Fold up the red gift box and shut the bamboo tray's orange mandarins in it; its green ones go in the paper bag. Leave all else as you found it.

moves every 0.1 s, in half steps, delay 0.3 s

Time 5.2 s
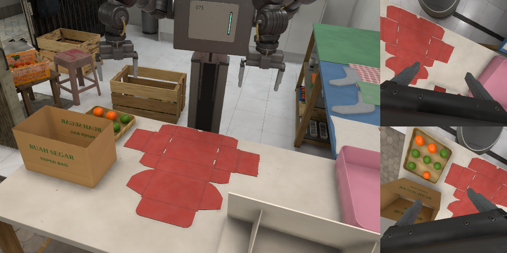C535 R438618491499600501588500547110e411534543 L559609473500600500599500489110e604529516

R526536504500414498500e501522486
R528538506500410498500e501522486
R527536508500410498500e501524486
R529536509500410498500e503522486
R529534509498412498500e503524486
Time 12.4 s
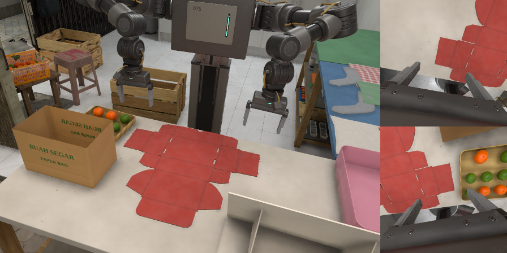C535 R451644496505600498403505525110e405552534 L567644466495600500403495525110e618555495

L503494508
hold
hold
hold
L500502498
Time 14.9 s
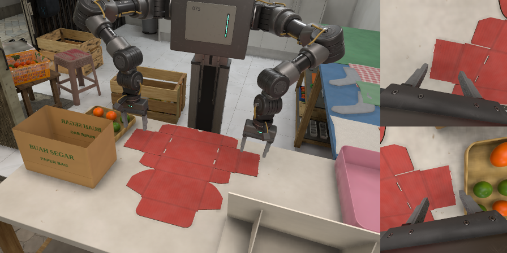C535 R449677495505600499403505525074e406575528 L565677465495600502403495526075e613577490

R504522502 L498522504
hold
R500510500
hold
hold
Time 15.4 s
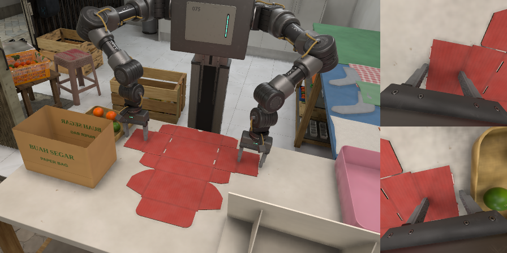C535 R449686495504600498404505526074e408580527 L564686465496600501403495526075e610581490

R508506497 L492506501
R514502495 L488504503
R519502494 L484502505
R516502495 L484502505
R512498497 L490498503
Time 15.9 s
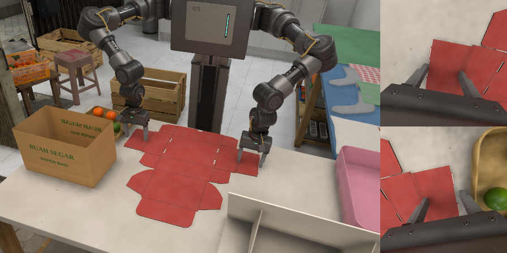C535 R450686495503600498404503526074e409580526 L564686465497600501403496526075e609581489

R510492497 L492492503
R510482497 L492484501
R510476497 L490476503500502504500
R512472497 L488470505
R514470497 L484468505
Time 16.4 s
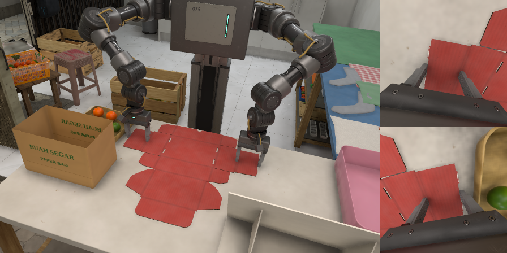C535 R451686495503600499404504526076e409580526 L563686465497600501403496525076e609581489

R518468496 L482470504
R521468494e506472497 L480470504
R523470492 L477472506
R521474494 L480476504
R506484497 L494484501
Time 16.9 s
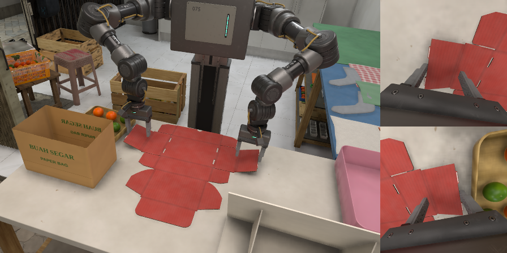C535 R453679495503600498404504526076e410574526 L562678466496600501403496526076e610576490

R488498503 L510498497
R469524507 L529524492
R465548509 L535548491
R477558506 L523556494
R494550501 L504550498
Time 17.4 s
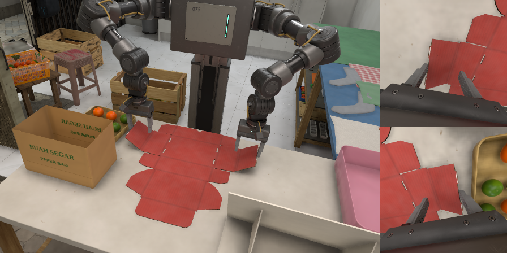C535 R453675494504600498404505526074e408573527 L561675466495600501404495526075e612575490

R502530500 L498530502
R502510500 L498510500
L500500500
hold
L498500500e494494497
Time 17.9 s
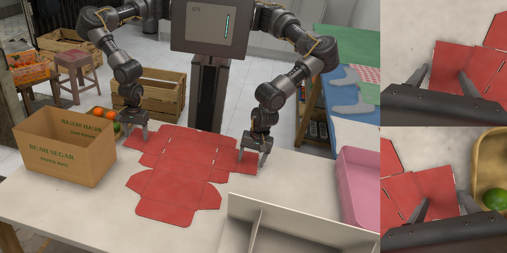C535 R449686495505600498404505526074e407580528 L565686465495600501404495526075e612582490

R506500497 L486500505500498500500
R513498493500498500500 L475498508
R512492495 L479492508
R508482497500500498500 L488482503
R512470497499500492500 L486470503501500508500
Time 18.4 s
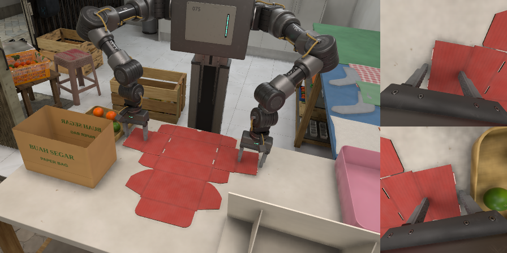C535 R450686495505600498404505526074e408580527 L563686465495600501403495526075e610581490

R516462495497500488500 L484462505503500514500
R523456494495500484500 L477456506504502518500
R529454492494500479500 L471454508506502521500
R535456491494498477500 L465456509506502521500
R539460489494498477500 L459460510506502521500
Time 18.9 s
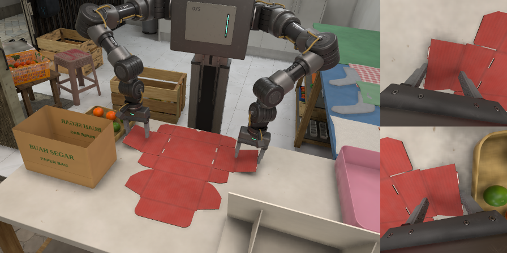C535 R452680494509600498404509526076e405576529 L561680466490600502404490525076e614577491

R541466488494500477500e487494513 L455466512506500523500
R541476490494500479500e491498509 L459478510506500521500
R535510491495500486500 L467510509505500516500
R525542494497500490500 L475540508503500510500e492528499
R514540495 L486538505e490524497
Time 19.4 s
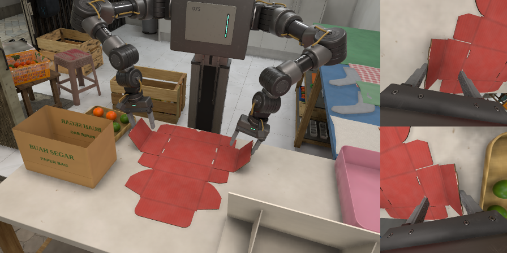C535 R460669492526596493407527524074e400573533 L552669468474596506407473524075e618576492

R502502496500500498500 L502492498500500500500
R500504502500500500500
hold
hold
hold
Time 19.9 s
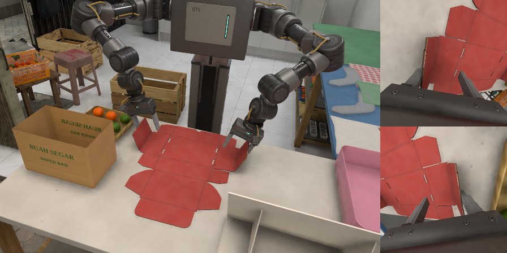C535 R463672491530595492408531524074e401576532 L549672469469595507408468524075e619578492

R505498494497500488500 L494498499503500508500
R511498491496498478500 L492498501507500517500
R511508493 L492508503
R508518497 L492518503
R506518499 L494518501
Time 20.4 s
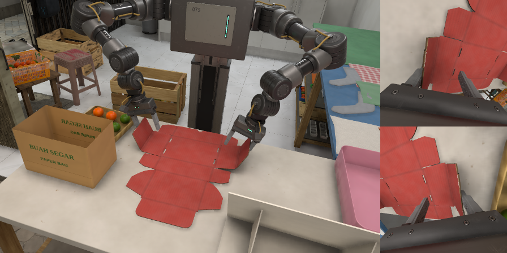C535 R464672491534593491410536524074e398578534 L549672469466593509410464523075e621580493

hold
hold
R502498500500500500465 L496500502498500500464
hold
L498500502500500500500
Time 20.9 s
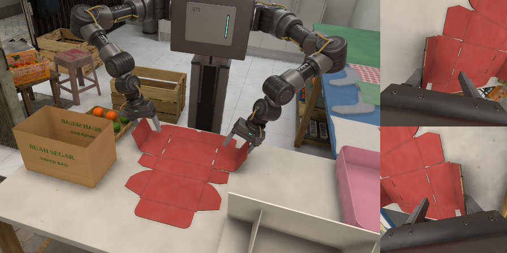C535 R465674490539592491411540523074e398581534 L548674469462592510411461523075e620582493

hold
hold
hold
R504496498500500502482 L494494501500500500482
R510472497503500512500 L488470503497500488500
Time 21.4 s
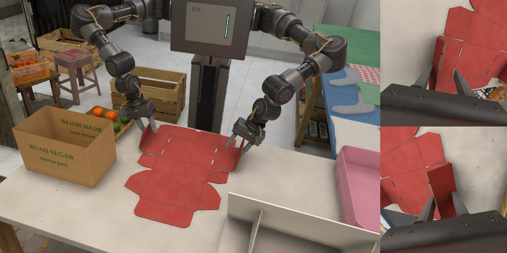C535 R465674490538592491411539523040e399580534 L548674469463593509410462523040e620582493

R527444494506500521500 L475444506494500477500
R553436487504500518500 L449436514494502481500
R572444482503500512500 L428446518497502490500
R584464477501498506500 L416466523498500496500
R588486476e576488460 L412488522500500498500e423488489
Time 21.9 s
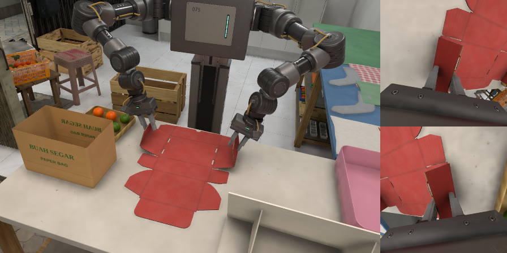C535 R467667490527596494407528524026e407571528 L545667470474596507406473523026e612574490

R582508479 L420508521502502504500
R558524485499500492512 L440524515501502506513
R506526499500500500500 L494524501500502500500
R455522512503500508534 L545518486499500492531
R426516518501500510500 L576508477497500490500
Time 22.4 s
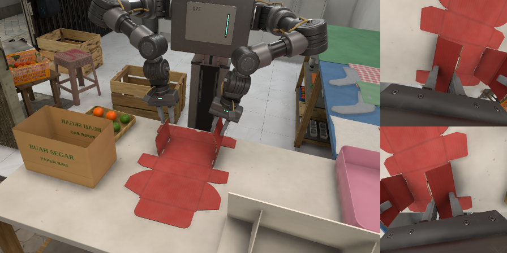C535 R486657485521598495405522524028e425565519 L526658475479598505405479524027e594569487

R416502523501500508525 L582502477497500490519
R418502525501500508500 L582502481497500490500
R424504521501500508500 L574504482497500492500
R440506515503500510500 L560506483499500492500
R451504504503500510500e491488507 L548506480499500490500
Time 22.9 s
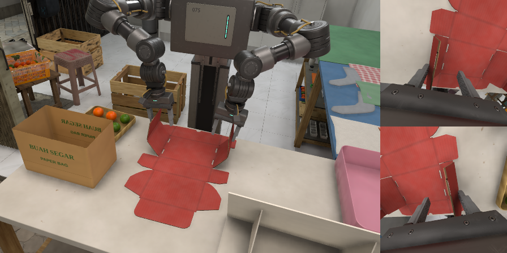C535 R472661488514599497404514525074e416565523 L540661471487599503404487524074e603568489

R464502473503500508500e512490495 L520502458499500492500e478492496
R471500439501500506500e529496484 L492500433499500494500e449494492
R478502410e549506472 L470502411e422500491
R485512396e563518467 L460512404e405514490
R504528404 L449528419e398534493
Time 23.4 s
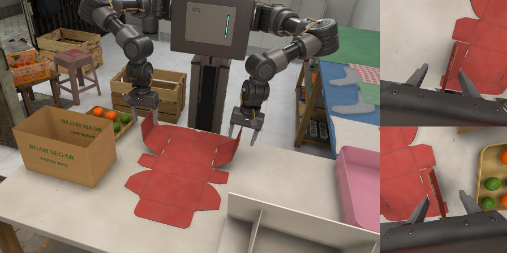C535 R459661487507600499403507525074e415564524 L552662463494600502403494525074e602567489

R523548422 L441548443
R539572445 L438572473
R545582464 L443582491
R532558483 L462558501
R515524493 L486524501
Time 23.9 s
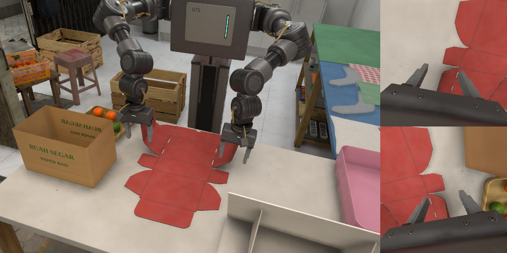C535 R459669464506600499403506525074e435574515 L540669444495600502403495525074e577577487

L500502502
hold
hold
R500500500
R498480498 L498480498
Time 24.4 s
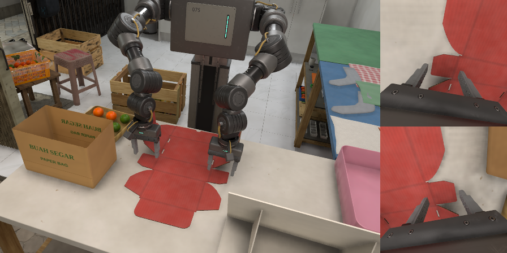C535 R465678461505600499403506525074e441580514 L534679443495600502403495525074e570583488

R498444496 L499444494
R491422509502500504500 L516426501500500504500
R477426538503500514500 L547438518503500514500
R478450568505500516495 L562462544505500516495
R496476590 L558482571
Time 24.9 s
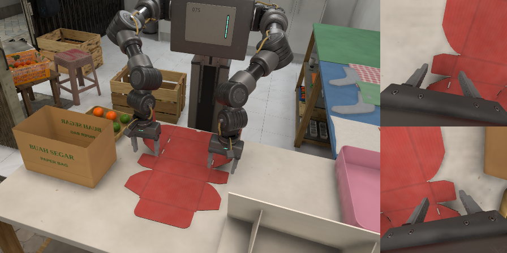C535 R465671460505600499403506525074e439573514 L533672442495600501403495525074e574576488

R513496600e442474523 L540496592
R517502600500500500495 L528500597500500500495
R514502575 L517498576
R511500539502500500495 L511500539502500500495
hold
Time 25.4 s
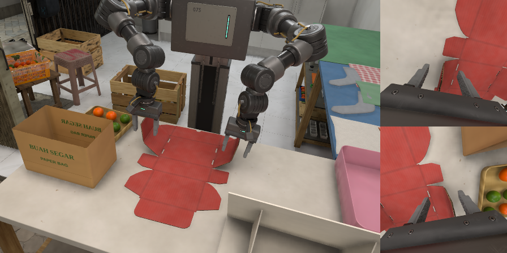C535 R463663480497600500403497525064e426564519 L546665458487599503404487524065e603571488

R500502498502500498495 L500504498502500500495
hold
R498500502500500500495 L498498502500500500495
hold
R502500500500500500495 L500500500500500500495
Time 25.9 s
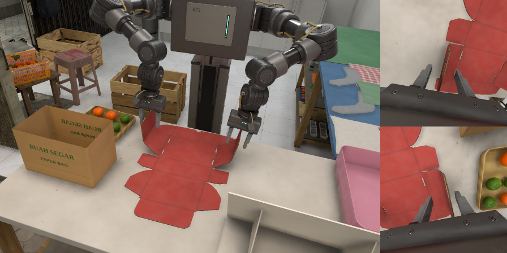C535 R464663487497600501403497525054e424564520 L548665465487599503404487524056e607571489

hold
R500500500500500500495 L500502500500500500495
hold
R500500502500500500495 L500498502500500500495
R500500500
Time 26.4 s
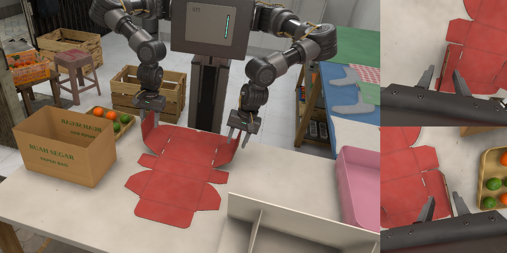C535 R464663487497600501403497525039e424564520 L548665466487599503404487524041e607571489

R500500500500500500495 L500500500500502500495
hold
R500500500500500500495 L500500500500500500495
hold
R500500500500500500495 L500500500500500500495
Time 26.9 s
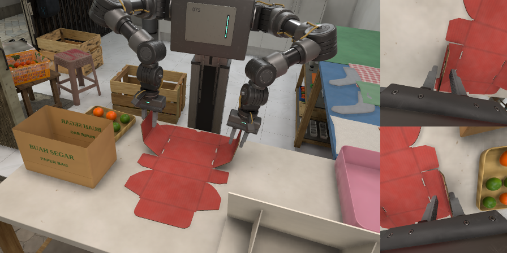C535 R464663487497600501403497525029e424564520 L548665466487599503404487525031e607571489

L500500500
R500500500500500500495 L500500500500500500495
hold
R500500502500500500496 L500498500500500500495
hold
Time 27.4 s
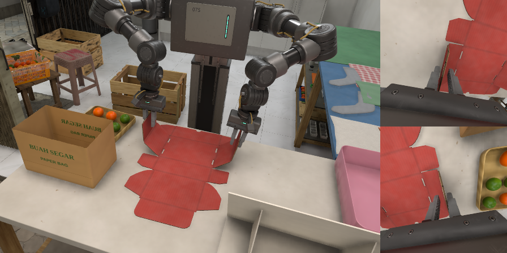C535 R464663487497600501403497525014e424564520 L548665466487599503404487525016e607571489

R500500500500500500497 L500500500500500500497
hold
R500500500500500500497 L500500502500500500497
hold
hold
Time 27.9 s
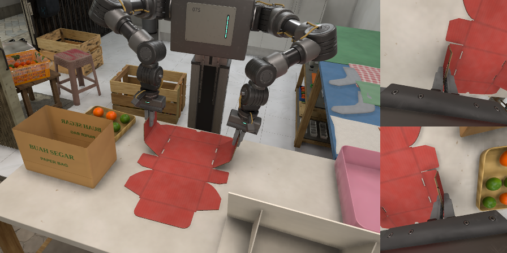C535 R464663487497600501403497525004e424564520 L548665466487599503404487525005e607571489

hold
hold
R500498500499500494505 L488490503500500498505
R500498500497500486500 L475482506500500500500
R500498500494500479500 L469478509503500512500e502488502
R502498500494500475500 L471482510506500525500e534502507
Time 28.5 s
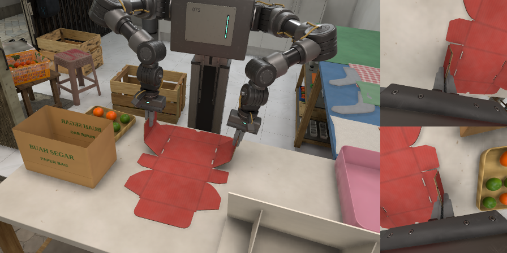C535 R465663487498600500403498525002e423564520 L547664466487599503404487524003e606571489

R512492497492500471500 L475486508507500531500
R523486494493500469500 L475490506507500531500
R529486492493500469500 L471494508508502527500
R531490493493500469500 L471496508506500523500
R531494491492500471500 L498504500504500518500
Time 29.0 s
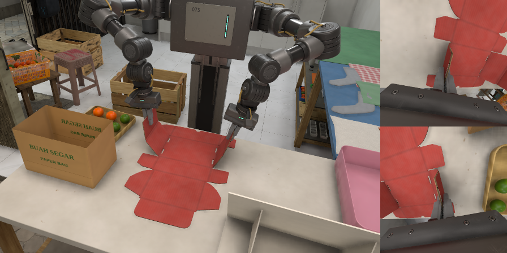C535 R466660487520598495405520524003e410566527 L540659468470595507408469523003e612571490

R527500492494500477500 L529512492505500516500
R504506498496500482500 L549522486503500512500
R475516506497500486500 L549526486503500508532
R453524512497500490500 L531522491
R451530514499500492532 L508510497500500500540
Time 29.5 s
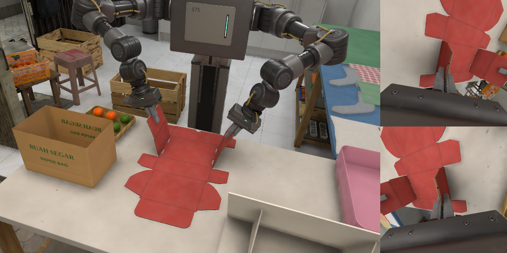C535 R471658485540591490412542522003e401572532 L542660467456589511414454522003e621577493

R469520509 L500498498497500494539
R488508505500502500540 L506496497495500488536
R498498500501502506540 L510494495496500482500
R496496500503500512540 L511494493496500480513
R490494497504500518531 L509494491496500480500
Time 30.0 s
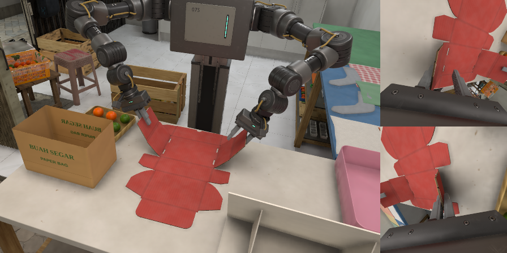C535 R463663488546588488415547522019e393577539 L546662466458590510413457523058e623577494

R486494499506500523523e532462473 L511496489496500480503
R486492497506500521500 L513494485494500481500
R486494497504500518503 L514496481494500479500
R482496496504500518500 L511498465492500475500
R479496490506500521500 L503498442492500471500
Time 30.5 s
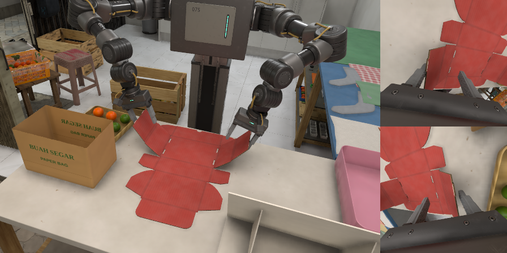C535 R460661487532594492408533523071e399570534 L549661463474596506407473524074e615571491

R470500473508500525500 L486504427494500475500
R466502451508500529500 L465514421495500484500
R474504429506500525500 L445534435
R491512415505500516500 L432556456
R515532419 L429576480
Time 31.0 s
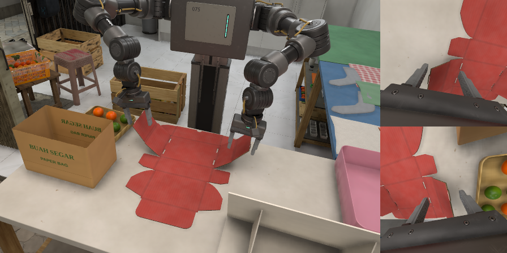C535 R454661482512599497404513525074e410565527 L548662448494600502403494525074e593569487

R538554427 L434584496
R553578446 L461560505
R555584465 L484524503
R537558485
hold
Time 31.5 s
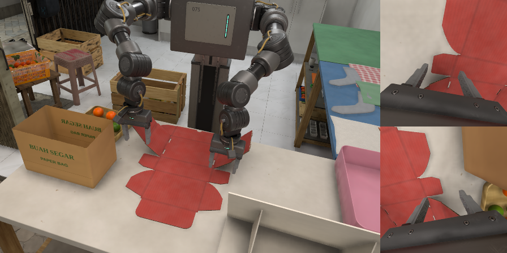C535 R459671463505600500403505525074e434574515 L533678443495600502403495525074e570584489

R500502500
hold
R500504498 L502504500
R506524497 L508524497
R510542495498500500500 L512542497
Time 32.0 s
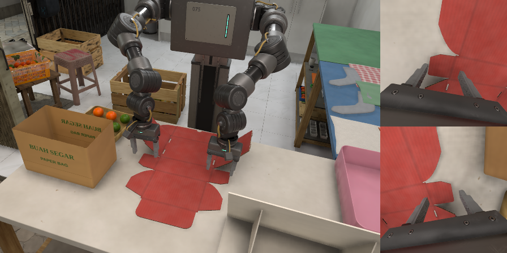C535 R464678461505600499403505525074e440581514 L532678443495600501403495525074e570584489

R510546495 L506544499
R508532497 L498532500
R510516499 L490514503
R514504497 L486504505
R516504495 L484504505
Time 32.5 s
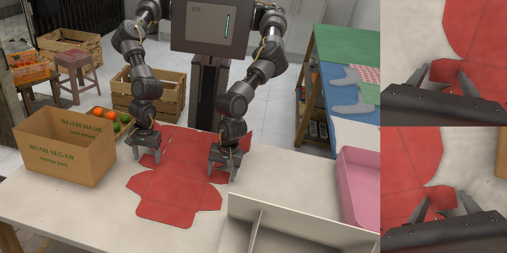C535 R465686460505600499403505525074e444587514 L534686442495600501403495525074e568590489

R514504495 L488504503
R510498497 L490498503
R510492499 L490492503
R510484499 L490484503
R512478499 L488478503
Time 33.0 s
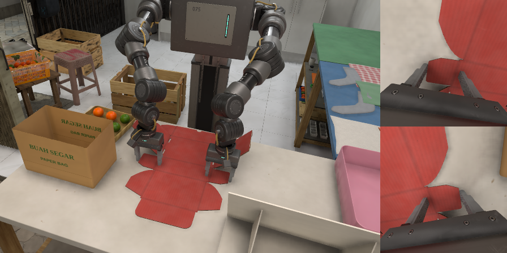C535 R467686459504600499403504525076e447588513 L532686443496600501403496524076e566590490

R512474497 L486474505
R514474497 L486474505
R516476495 L484478505
R514480497 L486480505
R502488500 L498486502
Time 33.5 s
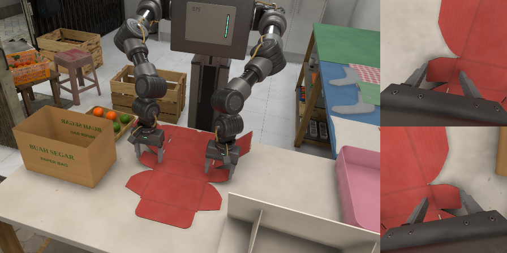C535 R468681459504600498403504525076e446584513 L532681443496600501403496524076e567586489

R488498505 L512498497
R477516506 L523518494
R477532506 L523532494
R488538503 L512538497
R500532498 L498532500
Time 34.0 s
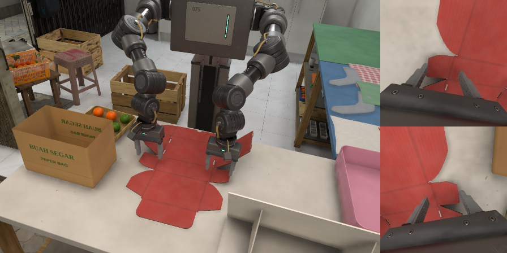C535 R466680460505600498403505525074e443582513 L533680443495600501403495525074e569585489

R514520497 L486518505
R518506496 L480504504
R518494496 L482494504
R510484497 L490484503
R514472497 L488474503
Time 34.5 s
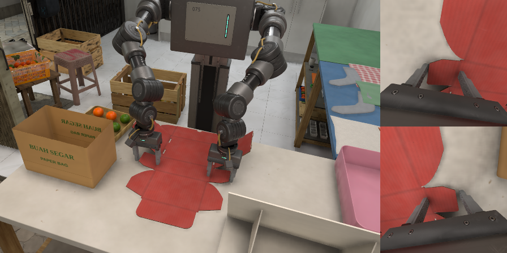C535 R467686459505600498403505525074e446588513 L532686443495600501403495525075e567590490

R516466495 L484468505
R523464494 L477464506
R529466494 L471464508
R537468491 L465466511
R541472490 L459472512
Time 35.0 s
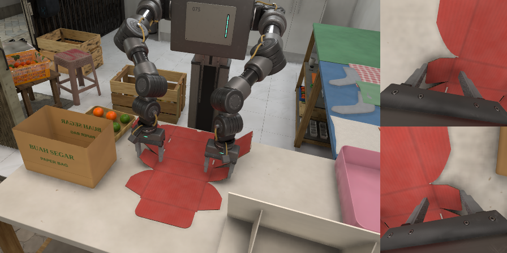C535 R469680459504600498403505525075e447583513 L530680443496600501403496524076e566585489

R545478490 L455478512
R541484490500500498478 L459486510502500502477
R525502492502500498500 L473502506
R508518497502498498460 L492518503504500500460
R496526502504498498472 L506526499506500501460
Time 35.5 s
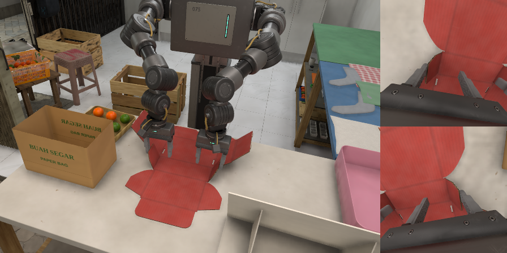C535 R479673457505600498403505525072e454580512 L521673446495600501403495525075e561582491

R488524503504500496473 L510524495506500501460
R482522504504500496500 L516520495504500500470
R475518506504500496500 L520516496504502500482
R477512506504500498500 L523512494506500501500e502510502
R482508504504500498500 L518510496506500501500
